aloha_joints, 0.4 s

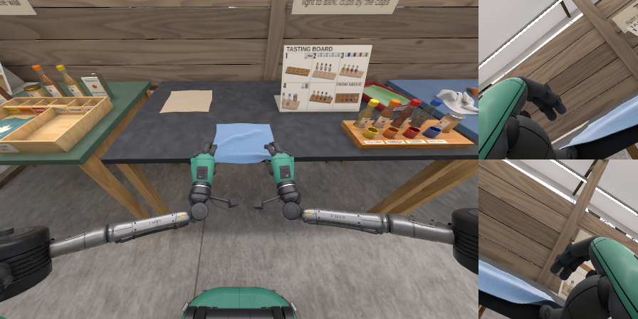R joints 60 47 -98 103 -64 -69 130, 570 -107 26, 89 19 -41, 42 0 91, 42, tips 15 18 124, 24 75 126, 6 75 125, -10 40 66, -22 39 60. L joints 49 41 -85 102 -65 -71 116, 571 96 25, 91 -4 -42, -42 0 -91, 42, tips 15 -18 124, 24 -75 125, 6 -75 125, -10 -40 66, -21 -39 59. Torso joints 219. Base. Head 0 38. Camera 152 0 448, 68 0 -73, 0 -100 0
[0.851, 0.718, -1.478, 1.782, -1.129, -1.234, 2.024, 0.44, 0.015, -0.018, 0.124, 0.024, -0.075, 0.125, 0.006, -0.075, 0.125, -0.010, -0.040, 0.066, -0.021, -0.039, 0.059, 1.056, 0.813, -1.716, 1.802, -1.114, -1.211, 2.264, 0.43, 0.015, 0.018, 0.124, 0.024, 0.075, 0.126, 0.006, 0.075, 0.125, -0.010, 0.040, 0.066, -0.022, 0.039, 0.060, 0.219, 0.000, 0.000, 0.000, 0.001, 0.665]

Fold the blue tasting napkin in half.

[0.846, 0.714, -1.480, 1.773, -1.136, -1.235, 2.031, 0.30, 0.015, -0.024, 0.124, 0.024, -0.067, 0.125, 0.006, -0.067, 0.125, -0.010, -0.040, 0.066, -0.022, -0.039, 0.059, 1.051, 0.806, -1.716, 1.789, -1.120, -1.211, 2.272, 0.30, 0.015, 0.023, 0.124, 0.024, 0.066, 0.126, 0.006, 0.067, 0.125, -0.010, 0.040, 0.067, -0.022, 0.039, 0.060, 0.219, 0.000, 0.000, 0.000, 0.001, 0.665]
